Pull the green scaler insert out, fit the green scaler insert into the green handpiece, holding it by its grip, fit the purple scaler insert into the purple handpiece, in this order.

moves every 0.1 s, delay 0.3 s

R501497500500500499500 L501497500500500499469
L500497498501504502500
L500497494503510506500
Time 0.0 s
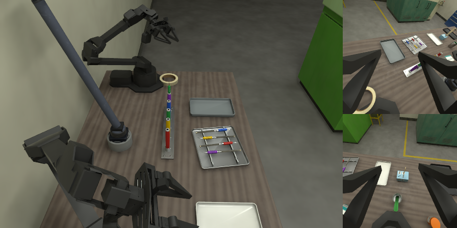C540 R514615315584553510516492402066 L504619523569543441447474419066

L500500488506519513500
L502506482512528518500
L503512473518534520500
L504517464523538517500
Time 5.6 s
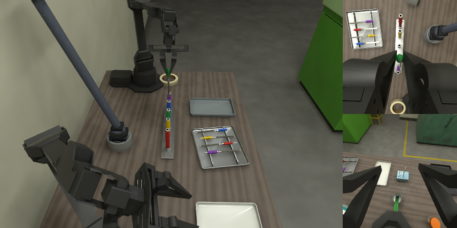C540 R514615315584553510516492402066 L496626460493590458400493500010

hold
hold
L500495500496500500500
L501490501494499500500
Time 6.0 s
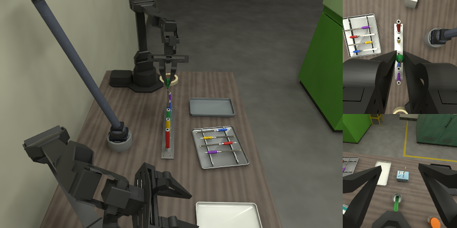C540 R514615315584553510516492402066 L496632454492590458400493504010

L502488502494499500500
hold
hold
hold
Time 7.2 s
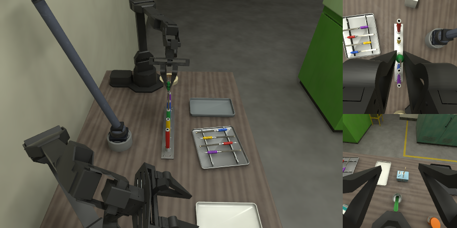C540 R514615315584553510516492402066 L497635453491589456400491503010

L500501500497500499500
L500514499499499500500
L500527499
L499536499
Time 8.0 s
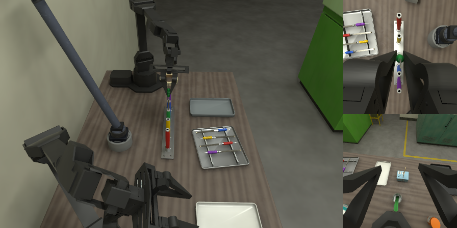C540 R514615315584553510516492402066 L497643453491589456400491502010

L501523501501499500500
L501518502
L500518503502499500500
L499521504504500501500
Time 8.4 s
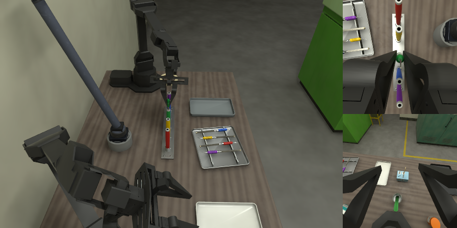C540 R514615315584553510516492402066 L497656453491589456400491502010

L499520505
hold
L499516505
hold
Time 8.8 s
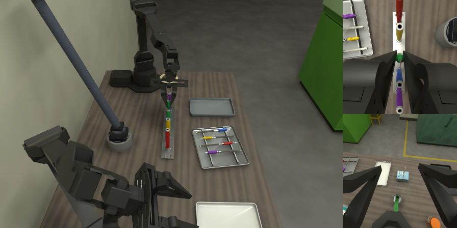C540 R514615315584553510516492402066 L498659453492589455400492501010

L499513504
L500503502501500500500
L501491499498500499500
L501485497496500498500
L502480497495500498500
L502479497
hold
hold
L501485497496500498500
L501490498497500499519
L501491498
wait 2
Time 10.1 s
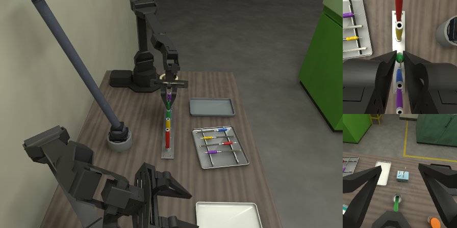C540 R514615315584553510516492402066 L497660453492589456400492501010

L501489499
L502473499496500498500
L502453499495500498500
L503433498495502497500
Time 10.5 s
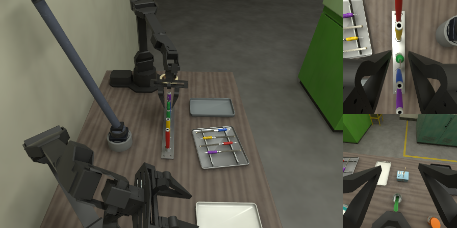C540 R514615315584553510516492402066 L497660453492589456400491501029

L507424495495506494500
L518446488499514489500
L530475480502523484500
L540504473505529480500
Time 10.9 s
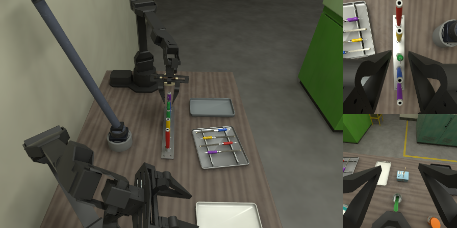C540 R514615315584553510516492402066 L498651453491589456400492502029

L546522469506531478500
L548526468505532477500
L548526469505532476500
L548525469504532476500
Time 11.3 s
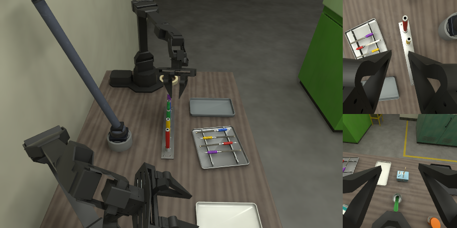C540 R514615315584553510516492402066 L506644447496592460404507527029

L548525469504532476500
L549525469504532476500
L549525468504532476500
L549525468504531476500
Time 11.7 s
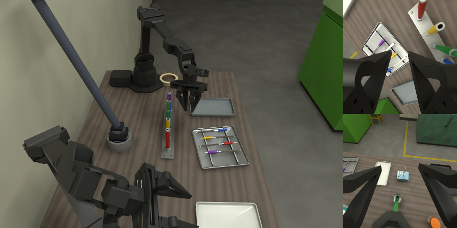C540 R514615315584553510516492402066 L520654439505594467424525560029

L547526468504530477500
L542530470503525480500
L534533473501518485500
L523531477500510491500
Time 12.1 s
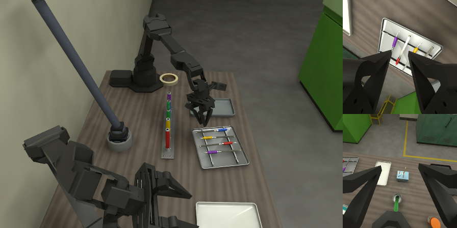C540 R514615315584553510516492402066 L534664430516594469458535584029

L513525481
L507513486
hold
hold
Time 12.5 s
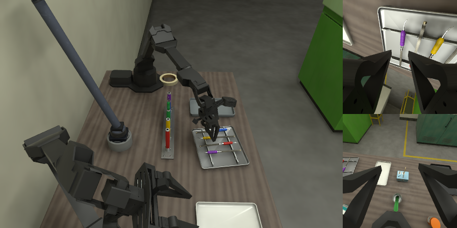C540 R514615315584553510516492402066 L543676423523592469480536591029

hold
L500503496498500499497
L499515497498499501500
L500520495
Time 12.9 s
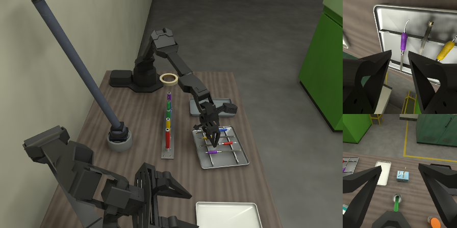C540 R514615315584553510516492402066 L544680422523592469480535592029

L503520492498499500500
L504514491
L505508491498500498500
L504500491498500498473
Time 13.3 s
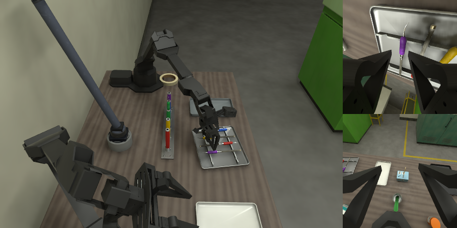C540 R514615315584553510516492402066 L544684421523592469480536591029

hold
hold
hold
hold
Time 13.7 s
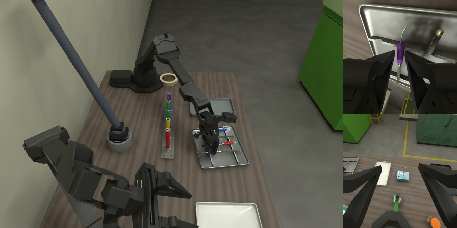C540 R514615315584553510516492402066 L544690420523592470479535591013

hold
L502465493495501498500
L501440493493501498500
L496423503492500502500
L490410515490498508500
L482408528487497515500
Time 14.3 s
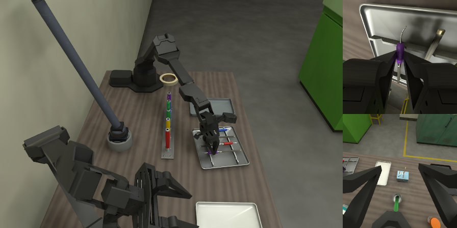C540 R514615315584553510516492402066 L544690419523592469479535591010

L474419540486495522500
L468428546485494526500
L466432549485494528500
L465433550485494529500
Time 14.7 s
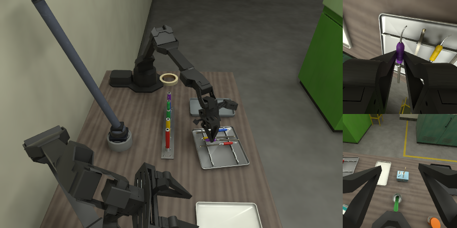C540 R514615315584553510516492402066 L541676423514593466475537590010

L465435550484494529500
L464436550484494529500
L464437550484494529500
L464439550485494529500
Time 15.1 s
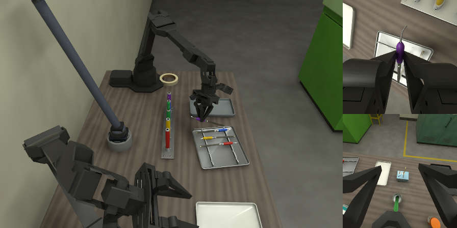C540 R514615315584553510516492402066 L530661439485588454456535582010

L464441550485494529500
L464442550485493529500
L464443550485493529500
L464444551485493529500
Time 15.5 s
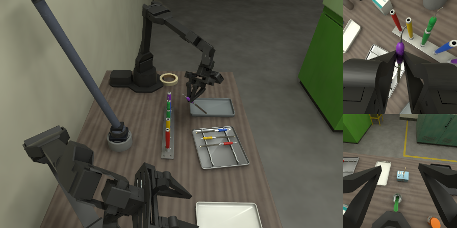C540 R514615315584553510516492402066 L520649452464574443441529575010

L465447551486494529500
L467456549486494527500
L470468545487495524500
L480489533491495518500
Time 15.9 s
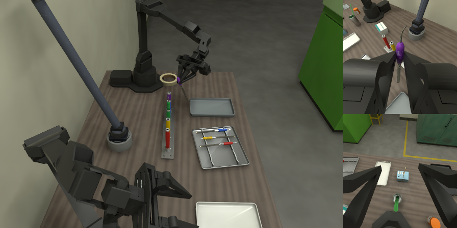C540 R514615315584553510516492402066 L508634468446548430427514566010

L490506520494496511500
L496511510497498505500
hold
hold
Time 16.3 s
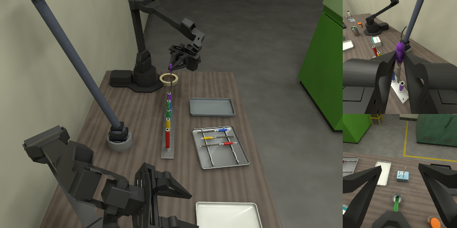C540 R514615315584553510516492402066 L501628481441525424421501561010

hold
L497496502497499499500
L495493503495499498500
L495492503
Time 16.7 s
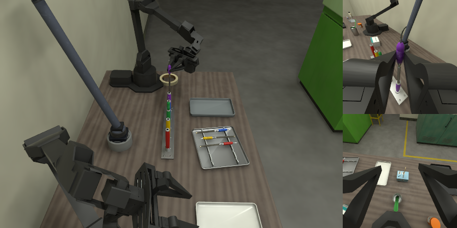C540 R514615315584553510516492402066 L500631482441523423420500560010

L496491503496499497500
hold
hold
L499495500498500498500
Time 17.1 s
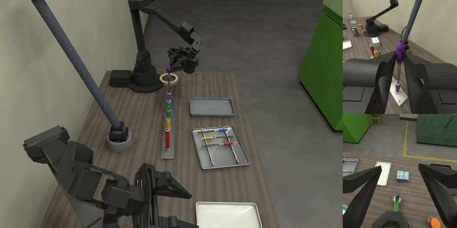C540 R514615315584553510516492402066 L500631482442521422420501560010

L501498499499499499500
L501503499
L502507499500499500500
L501507499
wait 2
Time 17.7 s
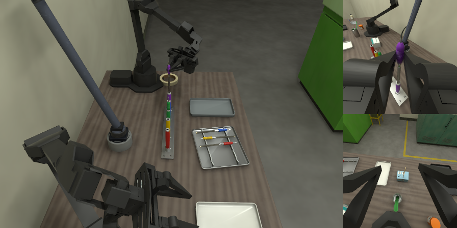C540 R514615315584553510516492402066 L500631483442521421420502560010

hold
L501509499
L501518499500499500500
L502530499500498500500
